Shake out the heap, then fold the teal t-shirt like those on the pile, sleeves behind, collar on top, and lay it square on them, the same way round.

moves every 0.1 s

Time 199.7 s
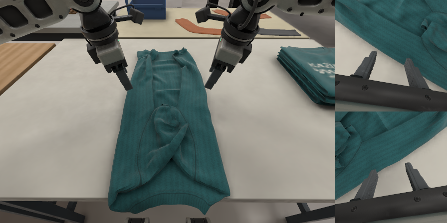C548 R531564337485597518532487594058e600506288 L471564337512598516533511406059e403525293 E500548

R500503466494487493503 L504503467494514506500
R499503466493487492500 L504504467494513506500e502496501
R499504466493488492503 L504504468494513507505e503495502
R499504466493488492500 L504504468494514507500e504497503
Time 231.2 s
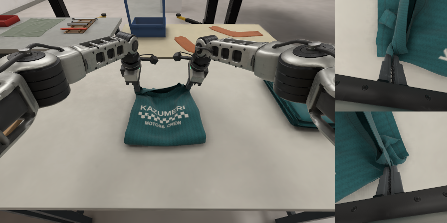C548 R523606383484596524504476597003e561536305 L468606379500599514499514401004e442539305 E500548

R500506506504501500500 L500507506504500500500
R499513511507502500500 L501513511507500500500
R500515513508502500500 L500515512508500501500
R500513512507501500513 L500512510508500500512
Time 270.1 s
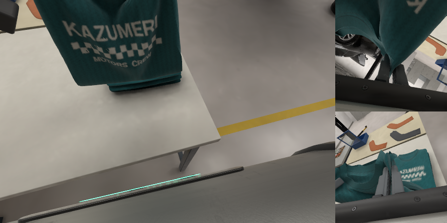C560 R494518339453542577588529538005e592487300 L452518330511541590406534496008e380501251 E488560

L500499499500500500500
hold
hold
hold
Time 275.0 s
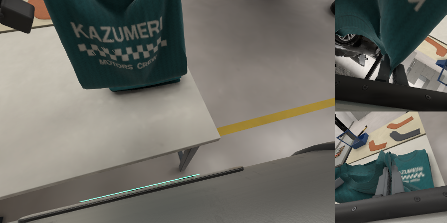C560 R497520342452542577588529539005e595490299 L454520333511542590406534496008e382501255 E488560

R508514511500499500500 L508514510500499500500
R508516511 L507516510
R507517510500499500500 L507517509500499500500
R506517509e506510500 L506517508
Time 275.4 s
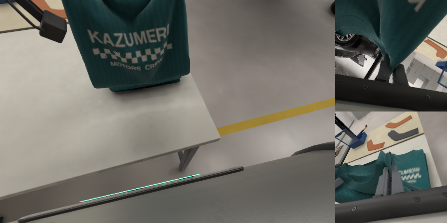C560 R500527347451542577587529540005e598496300 L458526337510542590406534495008e385503261 E488560

R504516506500499500500e505507500 L504516506500499500500
R503514504 L503514503
R502510502 L501510501
R501507500 L500507500
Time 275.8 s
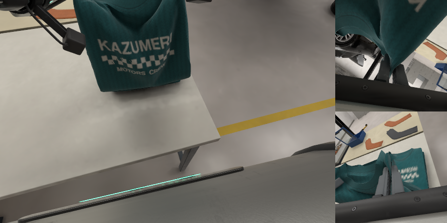C560 R501533349451542576587529540005e599499300 L459532339510542590406534494008e386506265 E488560

L500503500
hold
hold
hold
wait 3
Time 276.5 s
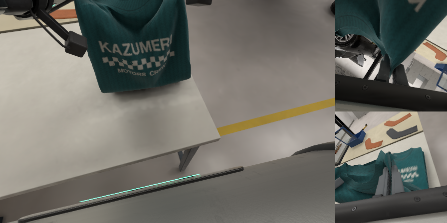C560 R501533349451542576587529540005e600500301 L459533339510542590406534494008e386506265 E488560

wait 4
R500499500e500502499 L499499500e501499499
Re500504497 Le501502498
Re501506496 L500499500e501505498
Re501508496 Le501507498
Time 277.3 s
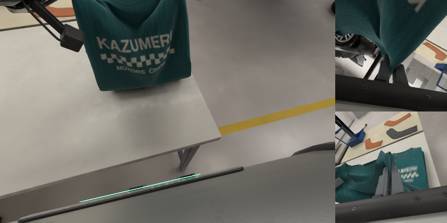C560 R501530349451542576587529540005e600498300 L459530339510542590406534494008e386504264 E488560

Re501509495 Le502507497
Re500510494 Le502509496
Re500511494 Le502511497
Re500512495 Le502511497
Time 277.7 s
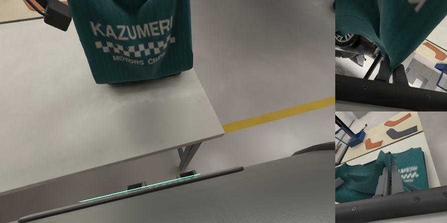C560 R501522349451542576587529540005e600494298 L459522339510542590406534494008e387500263 E488560

Re500512495 Le502510497
Re500511496 L500500500e502510497
Re500510496 Le502509498
R500500500e499508497 L500500500e502507498
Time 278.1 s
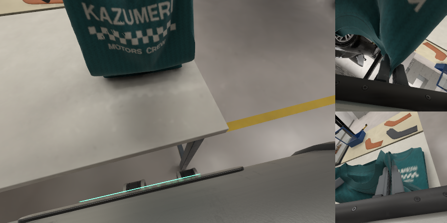C560 R501514349451542576587529540005e600491296 L459514339510542590406534494008e387496262 E488560

R500501500e500506498 Le501506499
Re500505499
hold
hold
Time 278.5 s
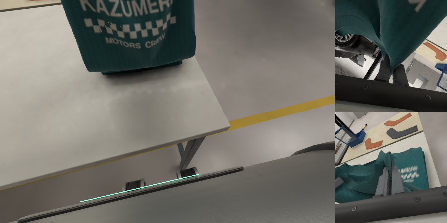C560 R501511349451542576587529540005e600490295 L459511339510542590406534494008e388495261 E488560

hold
hold
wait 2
E502497
E514480
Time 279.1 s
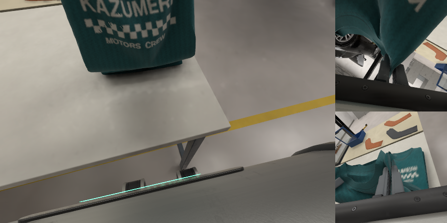C560 R502511349451542576587529540005e600490295 L459511339510542590406534494008e388495261 E488560

E532457
E546439
E545440
hold
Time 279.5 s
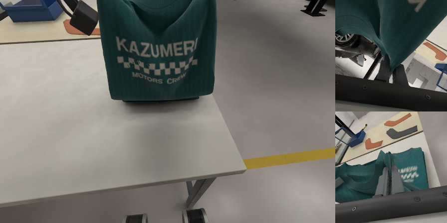C548 R519515344463542583592529526005e608494275 L476515341524542588407534509008e394499275 E497548

hold
hold
hold
hold
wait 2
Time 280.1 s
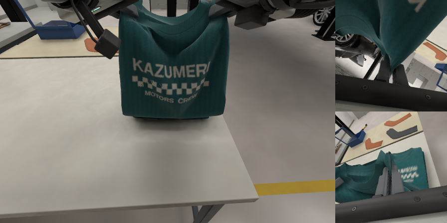C544 R525517342467542585593529522005e610496269 L482516341528542587407534513008e396501279 E500544

R499503501 L500504501
R499507503501499500500 L499508503500499501500
R499510505 L499511505
R500511507 L500511507
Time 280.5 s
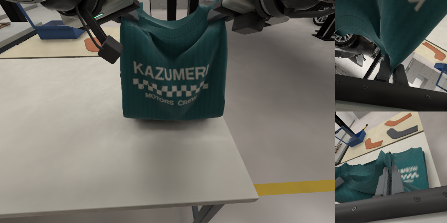C544 R525519343467541585593529522005e610497270 L481519342527542587407534513008e396502280 E500544

R500511511499500500500 L500511510499500500500
R500512515498500500500 L499511515498500500500
R499513519497500500500 L499513520496500500500
R499515523496500500500e492501510 L499515523495500499500
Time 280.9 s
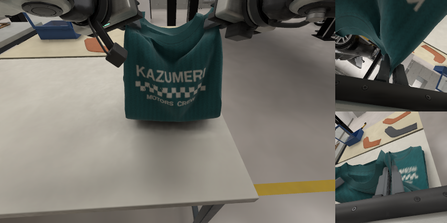C544 R525524349467544584593529521005e609499274 L481524349527544585407534512008e397505282 E500544

R500517527496499499500 L499518527495500499500
R500519530496499500500 L499520530496499500500
R500522532495500500500 L500522532496499500500
R499524533495500500500 L500524532495500500500
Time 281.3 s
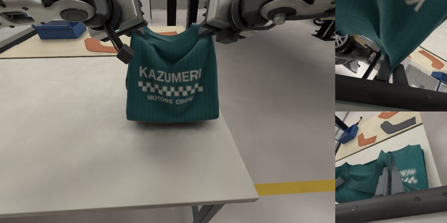C544 R525533362467550580593530519005e604501280 L481533361527550582407535509008e400509287 E500544

R499525533496500500500e484506518 L498525533495500500500e511508511
R499527533496500500500 L499526533496500500500e513508512
R500528532496500500500 L499529532496500500500
R500530532496500500500 L499530532496500500500
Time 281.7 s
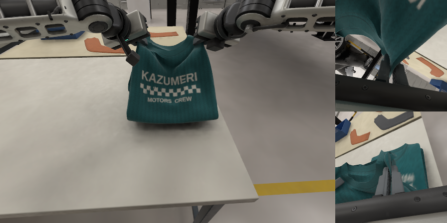C544 R524545377467555576593532517005e597505288 L481545376527556578407536507008e406513292 E500544

R499530531496500500500 L499530531495499500500
R499527528496500500500 L499527528496499500500
R500516517 L500517517498500499500
R500505505
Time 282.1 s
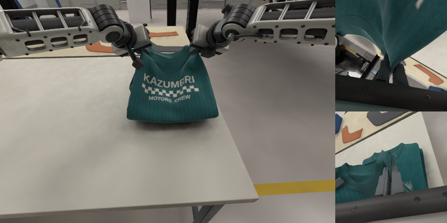C544 R524556388467560573593532515005e589511294 L481556387527560575407536505008e412519297 E500544

R500499499500499500500
hold
R500500501500500500500
hold
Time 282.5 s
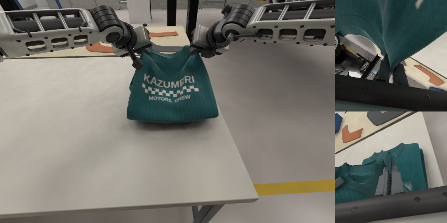C544 R524556388467560573593532516005e589511295 L481556387528560575407537505008e412519297 E500544

hold
hold
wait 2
R500502509499500500500 L499502510498500500500
R501504518498500500500 L499504520
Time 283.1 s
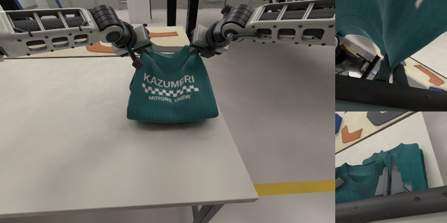C544 R524556390467560573593532515005e588511296 L480556389528561575407537505008e413519298 E500544

R500506522498500500500 L500506523
R500507521 L499507521499500500500
R499508520499500500500 L499507519
R500510519 L499510518498499500500
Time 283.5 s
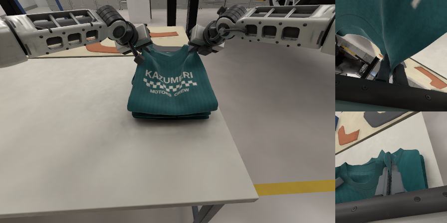C544 R524559399467562571593533514005e581516300 L480559398528562573407537504008e420522301 E500544

R500512517498500500500 L500512517498499500500
R500514515498500500500 L500514515498500500500
R499517512498500500500 L499517513498500500500
R500517510498500500500 L499518510498499500500
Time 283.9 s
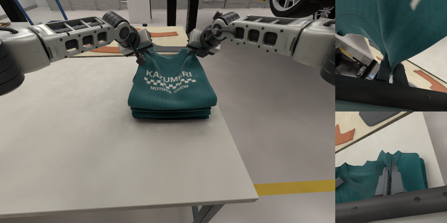C544 R524565405467564569593533513005e574523303 L480565405528564571407537503008e428527303 E500544

R500511506 L500511506
hold
hold
hold
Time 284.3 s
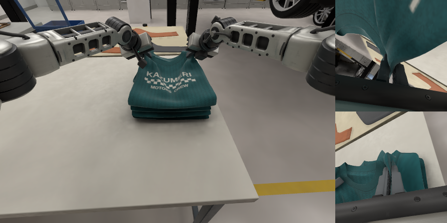C544 R524568407468565569593533513005e571526304 L480568406528565571407537502008e430529304 E500544

hold
hold
hold
L500500501
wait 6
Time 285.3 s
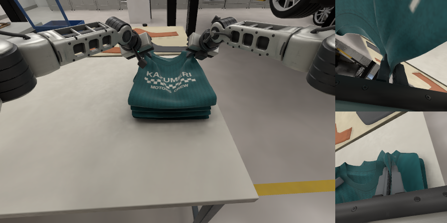C544 R524568407468565569593533513005e571525304 L480568406528565571407537502008e431529304 E500544

hold
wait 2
R501507502499500500500 L500507501498500500500
R501515504 L500515502
R501519504499500500500 L499519503
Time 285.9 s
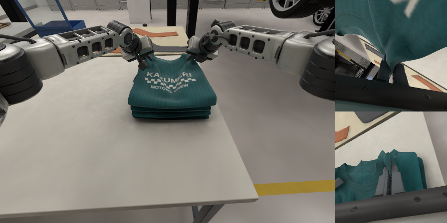C544 R524572408468566568594533512005e570528304 L480572407528566569407537502008e432530304 E500544

R502517503 L497517503500500500500
R502515502 L497515502
R502515502 L497514501
R502512501 L498513501
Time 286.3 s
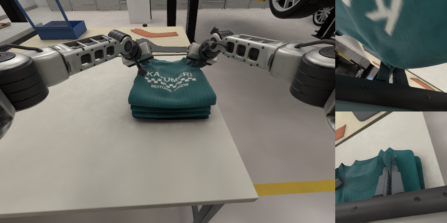C544 R525577409467566568593534512005e568532305 L479577408528566570407538502008e433534305 E500544

R501511500 L498512501
L498511501
R501509501
R501509501 L498510501498500501500
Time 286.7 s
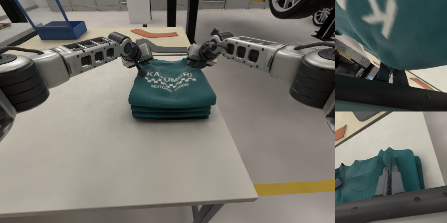C544 R525578409467565568593534512005e568533305 L479577408529565570408538503008e433535305 E500544

hold
hold
hold
R503509501497502497511 L496509501498498506508
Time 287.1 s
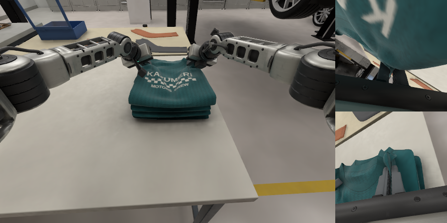C544 R525578409467565568593534512005e568533305 L479578408529565570408538502008e433535305 E500544

R506508501497503495520 L495509501498496509517e509491502
R506504502498502493500 L494507501498496510500
R505500501500501491509 L495502500499498510509
R505499501501501491500 L494501500499499510500
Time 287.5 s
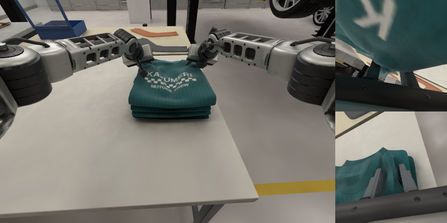C544 R528579409477570568597524509034e566531305 L477579408516570570403525498034e436531305 E500544

R504499501501500493500 L494501500500500508500
R503499501500500496500 L495501500500500505500
hold
L498502500
hold
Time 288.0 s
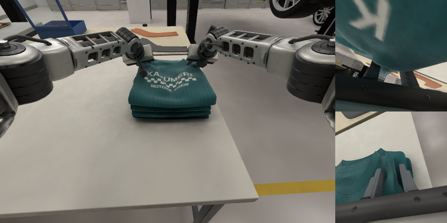C544 R528579409480571568598519509034e565530305 L476578408513570570402519498035e438530305 E500544

hold
hold
R503498502499500498506 L495500502498500502506
R506496503498500498512 L493497503497500502512
R508496503 L491496502
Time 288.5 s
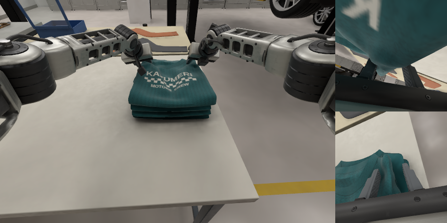C544 R530577410481572567598518508046e563529305 L474577408512572568402518498047e439530305 E500544

R510498501500500500504 L489497500500500500504
R511500500500500502500 L488500500500500498500
R512501501499500505500 L488501500500500495500
R512503501499500508500 L488503500500500492500
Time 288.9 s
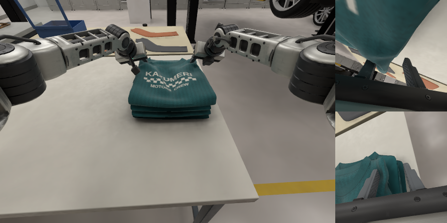C544 R535577410478571566597523508050e566530305 L469577408516572568403523498051e434531304 E500544

R511503500499500509500 L489503500500500491500
R510503500500500508500 L491503500500500492500
R508503501500500507503 L492503500500500493500
R504502500
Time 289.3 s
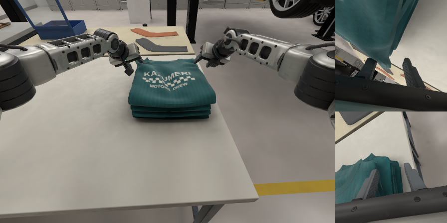C544 R539579410470569566594534508053e570533304 L465578408524569568406534498051e428533303 E500544

L498501500
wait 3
L500500500
hold
hold
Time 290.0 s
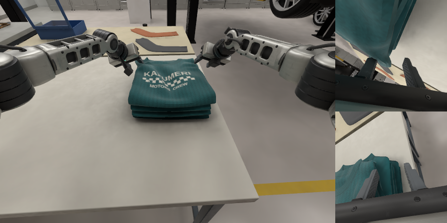C544 R539579410470569566594534508053e571533304 L465578408524569568406534498051e428533303 E500544

R500495501 L501495500
R499490501500500500509 L501490500
R496489501 L501487500
R494493500500500500519 L502487500
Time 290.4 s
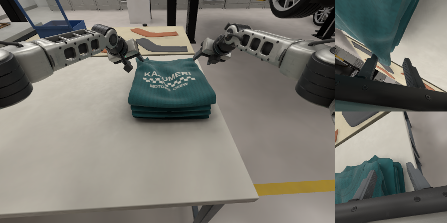C544 R538575411470569566594534508072e570532304 L466574408524569568406534498051e427532303 E500544

R494499500 L503487500
R493504500 L503488500
R494510500 L502490500
R496512500 L501493501
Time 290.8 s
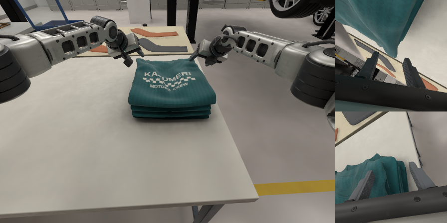C544 R535577410470569566594534508072e569532304 L467569408524569568406534498051e428529303 E500544

R499512500
R500510501500500500503 L500499500
R500508500
R500505500
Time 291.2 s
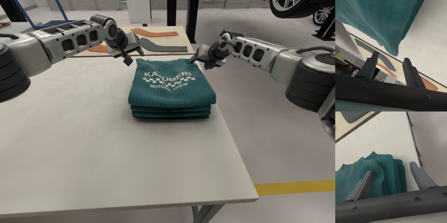C544 R535581411470569566594534508075e567535304 L467569408524569568406534498051e428529303 E500544

R502503500
R503502500
R505501500
R506501500
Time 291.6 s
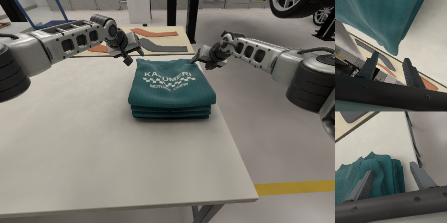C544 R537581411469569566594534508075e568535304 L467569408524569568406534498051e428529303 E500544

R506501500
R505501500
R505500501
R505500501
